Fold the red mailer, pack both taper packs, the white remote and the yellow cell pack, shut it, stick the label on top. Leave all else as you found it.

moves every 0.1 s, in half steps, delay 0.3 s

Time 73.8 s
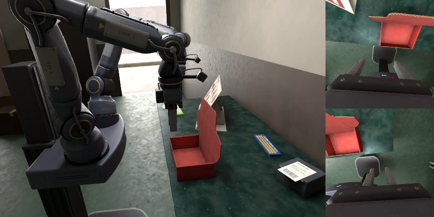C521 R503572390500600500507500400030e431485378 L510573488485599499510501400085e451491518

hold
B502502496
B509506485
B518511470
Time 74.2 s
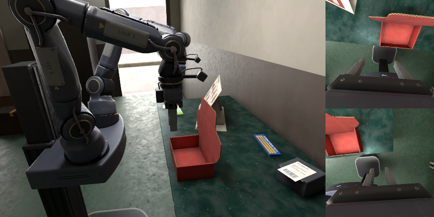C521 R503572390500600500507500400030e431485377 L510573488485599499510501400085e450491518

B528517455
B535521443
B541524432
B545525426
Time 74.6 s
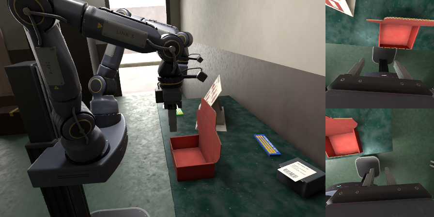C521 R503572388500600500503500400030e431485379 L514573486485599500506501400085e457491519

B547527423
B546526425
B543525429
B539522435
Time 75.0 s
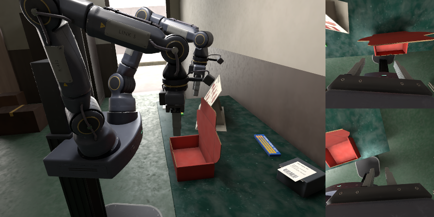C521 R506572381500600500485500401030e433485385 L535573475485599503488501401085e484491518

B531518449
B523514462
B514509476
hold
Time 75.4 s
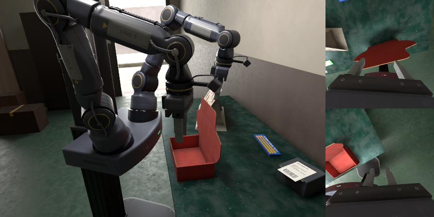C521 R508572373500600500465500406030e437485391 L555573459486599506468501405085e513491511

hold
hold
hold
hold
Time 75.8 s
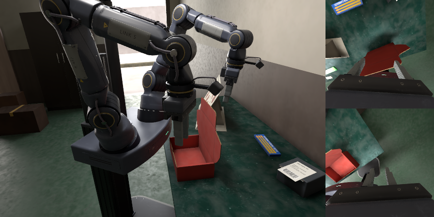C521 R508572369500600500458500409030e438485393 L562573452486599507461501408085e523491507

hold
hold
L514516511499508499500
L536536521499520499500
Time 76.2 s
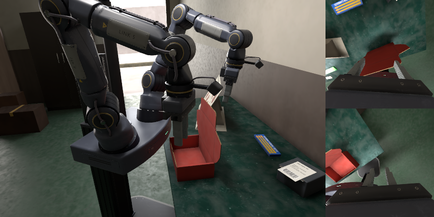C521 R508572369500600500458500409030e438485393 L561573452486599507461501408085e523491507

L557556536497530497500
L570568540494536497500
L576576545494540497500
L579580545496542496500
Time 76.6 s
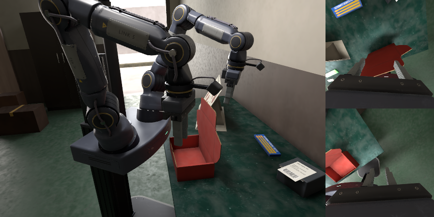C521 R507572369500600500458500409030e438485393 L565577454487599507455500411085e525492507

L580580547496542496500
L579576545496540496500
L580578547496542496500
L577576544496542496500
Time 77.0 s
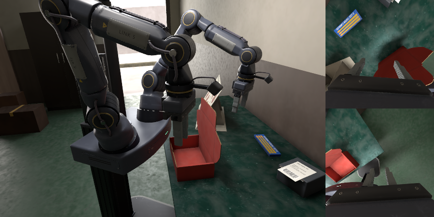C521 R508572369500600500458500409030e438485393 L580592462491599507432498426085e535498506

L579578545496542496500
L580578544494540494500
L580578544493540496500
L579576545494542497500
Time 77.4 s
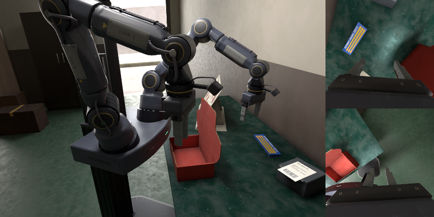C521 R508572369500600500458500409030e438485393 L597608471494600506414498449085e547509508

L577576544496542496500
L574574541494540494500
L563562533496532496500
L547546526497524497500
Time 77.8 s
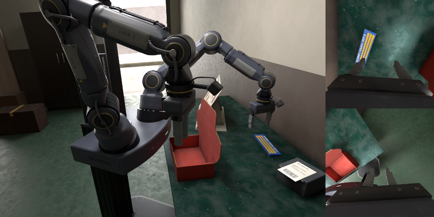C521 R508572369500600500458500409030e438485393 L614624480497600503403498477085e558524511

L526524514499514496500
hold
hold
hold
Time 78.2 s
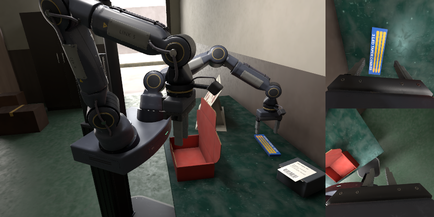C521 R508572370500600500458500409030e438485393 L627638486499600500400499500085e565540513

L499498499500500500500
hold
L499514501
L500542508
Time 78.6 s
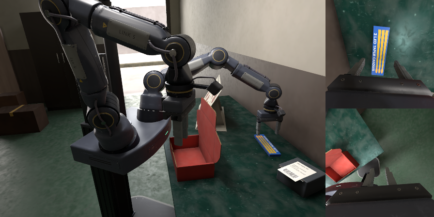C521 R508572370500600500458500409030e438485393 L628639487500600500400500503085e565541514

L500562511
L500562508
L500550503500500500460
L499538501500500500460
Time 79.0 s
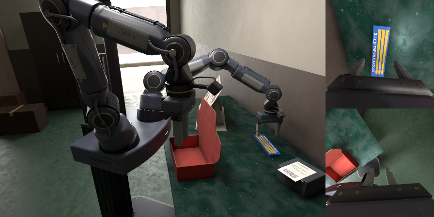C521 R508572369500600500458500409030e438485393 L629643488500600500400500503085e566544513

L499528501500500500460
L499512501
hold
L497498500500500500460
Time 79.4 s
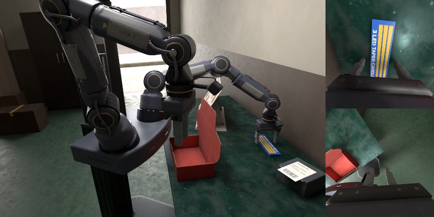C521 R508572370500600500458500409030e438485393 L629654489500600500400500503085e568552513

L497498500500500500460
L497498500500500500490
L497498500500500500490
L497498500500500500490
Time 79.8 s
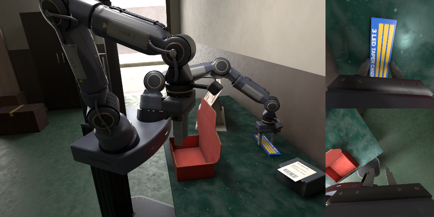C521 R508572370500600500458500409030e438485393 L629656489500600500400500503053e568554512

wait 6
L499498499
hold
hold
L497470500
L497440500
L500412500
L499398499
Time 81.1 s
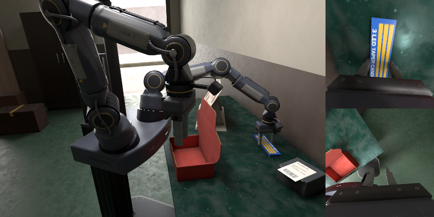C521 R508572370500600500458500409030e438485393 L629656489499600500400499503053e568554512

L500380500
L497370500
L497366500
L497368500
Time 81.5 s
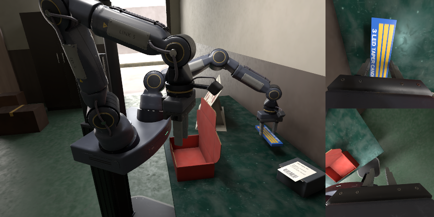C521 R508572370500600500458500409030e438485393 L629638489500600500400500503053e566543514

L499364501
L499366501
L500364500
L499370499
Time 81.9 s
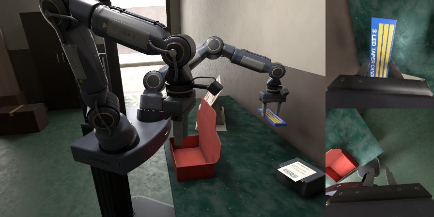C521 R508572370500600500458500409030e438485393 L629611489500600500400500503053e560528515

L497388500
L497412500
L499452501
L497480500
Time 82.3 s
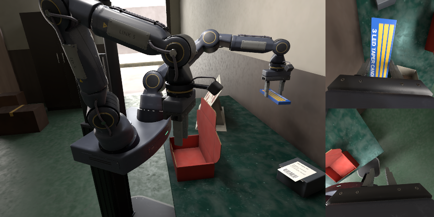C521 R508572370500600500458500409030e438485393 L629584489500600500400500503053e555520514

hold
hold
hold
B494501500
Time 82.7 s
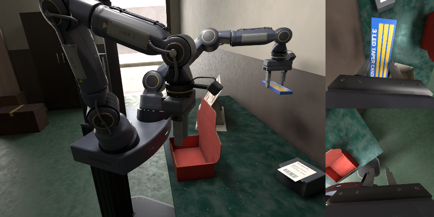C521 R508572369500600500458500409030e438485393 L629576489499600500400499503053e554518512

B483504500
B471507500
B459510499
B450512499
B443514499
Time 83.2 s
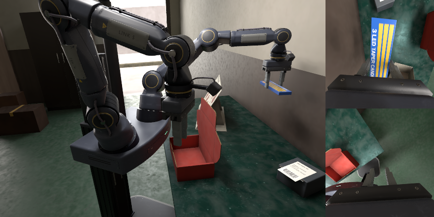C521 R506573371499600500458500409030e436485395 L627576490499600501400499503053e552518514

B436515500
B432516500
B434516500
B435516499
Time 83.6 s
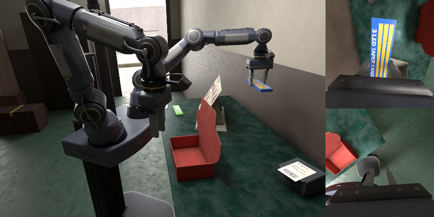C521 R490572383500600500458500409030e420485407 L611576502500600500400500503053e536518526

B439515499
B445513499
B454511500
B465509500
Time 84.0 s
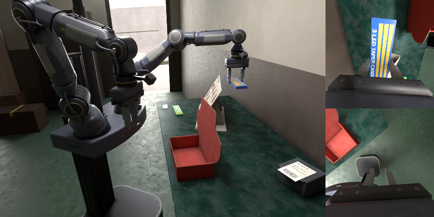C521 R468572401500600500458500409030e398485424 L589576520500600500400500503053e515518543

B478506500
L503502497 B489503500
hold
hold
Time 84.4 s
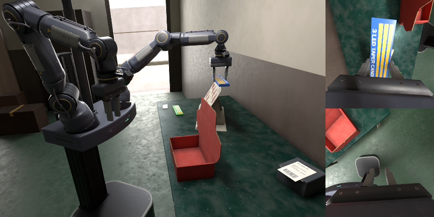C521 R452572413500600500458500409030e383485437 L573575532500600500400500503053e499518556

hold
hold
hold
hold
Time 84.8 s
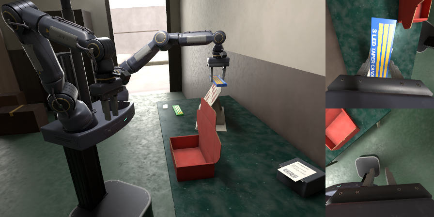C521 R450572415500600500458500409030e381485439 L572576533499600500400499503053e497519557

hold
L473494485497500500500
L446488467494502500500
L421480449494502500500
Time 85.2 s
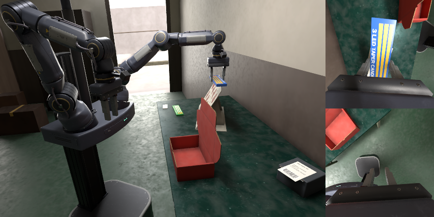C521 R450572415500600500458500409030e381485439 L572576534500600500400500503053e497518558

L407480438494502500500
L400482431494502500500
L400486431494500500500
L400492425494500500500
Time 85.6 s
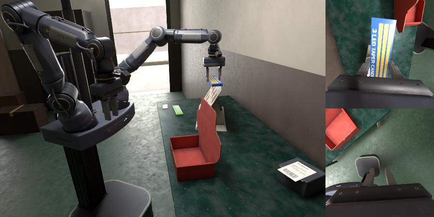C521 R450572415500600500458500409030e381485439 L563574528500600498400500504053e491510560

L405502425496498499500
L414518422
L420534419499496499500
L432550418499496499500
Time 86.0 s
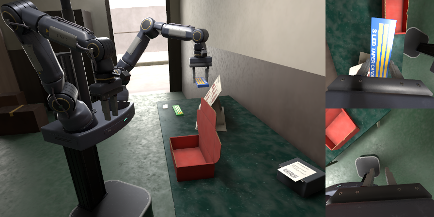C521 R450572415500600500458500409030e381485439 L542572514500600494400501504053e479500562

L441566417499496499500
L458578423501496499500
L468586424503494500500
L478592428503494500500
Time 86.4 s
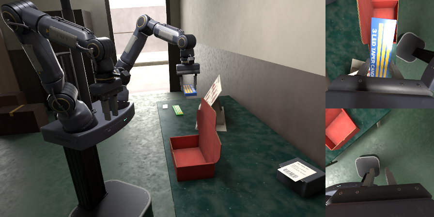C521 R450572415500600500458500409030e381485439 L526578497502600493400502502053e476496558

L488594432503494500500
L493598435503494500500
L499598435503494500500
L503598436503494500500
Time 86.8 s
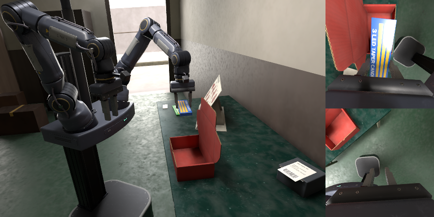C521 R450572415500600500458500409030e381485439 L519596482502600495400502498053e482502545

L506596439504494501500
L509578448503494503500
L508562460
L507534479500498500500
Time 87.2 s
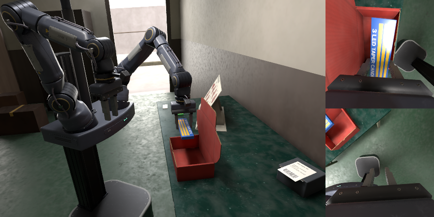C521 R450572415500600500458500409030e381485439 L518617468501600498400501494053e488514527

L501512493
hold
hold
hold
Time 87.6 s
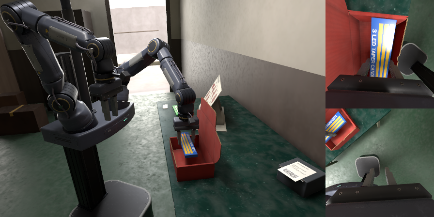C521 R450572415500600500458500409030e381485439 L519631459500600500400500491053e491526517

hold
L500498503
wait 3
L499530501
L499564501
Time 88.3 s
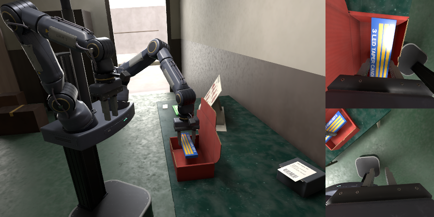C521 R450572415500600500458500409030e381485439 L520630459500600500400500491053e491526517

L499586501
L500578500
L499568501
L499554501
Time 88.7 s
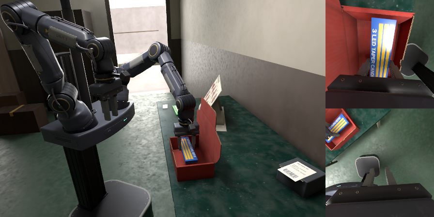C521 R450572415500600500458500409030e381485439 L520639459500600500400500491053e493530515

L499538501
L499528501500500500514
L499514501
hold
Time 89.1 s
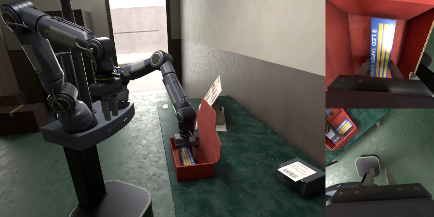C521 R450572415500600500458500409030e381485439 L520653459500600500400500491053e495540511

hold
hold
hold
hold
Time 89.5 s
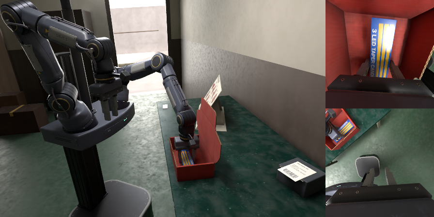C521 R450572415500600500458500409030e381485439 L520655458500600500400500491062e495543510

hold
L499498501500500500460
L499498501500500500460
L499498501499500499460
L499498501499500499460
L499498501500500500490
L499498501500500500490
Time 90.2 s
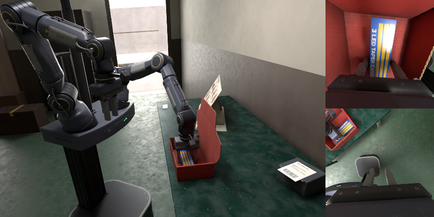C521 R450572415500600500458500409030e381485439 L520655459500600500400500491060e495543510

L499498504500500500490
L499496510
L499496513
L499498513
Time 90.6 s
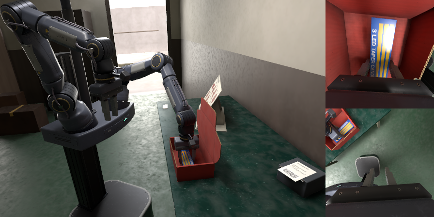C521 R450572415500600500458500409030e381485439 L519655458500600500400500491053e495543510

L497500511500500500514
L499500507
hold
hold
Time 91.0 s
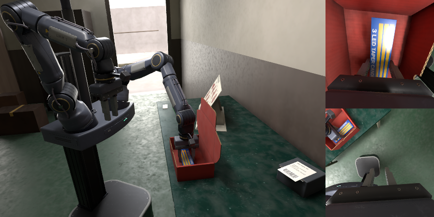C521 R450572415500600500458500409030e381485439 L519655460500600500400500491053e495541511

hold
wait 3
L499456501
L497414503e493444527
L497390506
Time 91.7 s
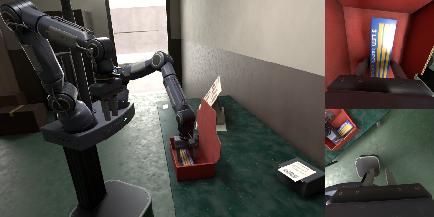C521 R450572415500600500458500409030e381485439 L519655461500600500400500491067e495541511

L495396517500500500518
L488416550499502501500
L480440587500504503500
L481464615
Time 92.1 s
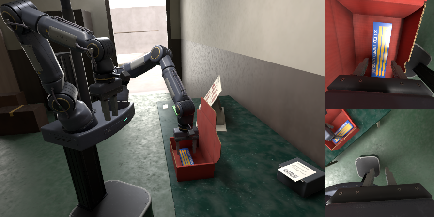C521 R450572415500600500458500409030e381485439 L519642461500600500400500491067e494532516

L482482625
L484494629
L487500629
L489504629
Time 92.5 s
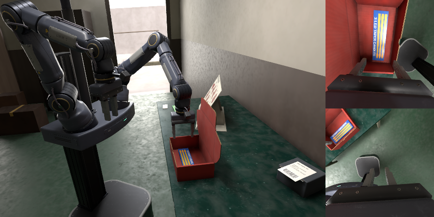C521 R450572415500600500458500409030e381485439 L516628476500600500400500492085e492517529

L492506626
L492508626
L494510627501500501500
L496510627
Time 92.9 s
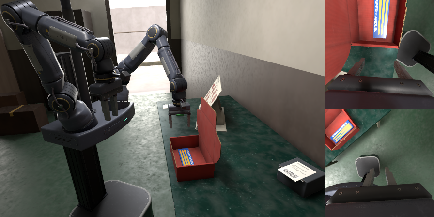C521 R450572415500600500458500409030e381485439 L514628502499600500400499492085e490509546

L498512626
L498512629
L501512626501498499500
L502510627
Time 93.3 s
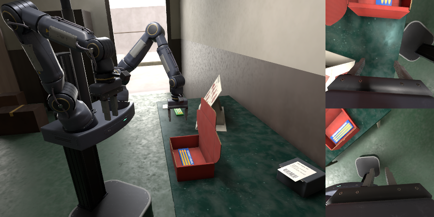C521 R450572415500600500458500409030e381485439 L514630528499600500400499492085e487506561

L502510624500498500500
L505512627500498500500
L506512626
L506510626501498499500
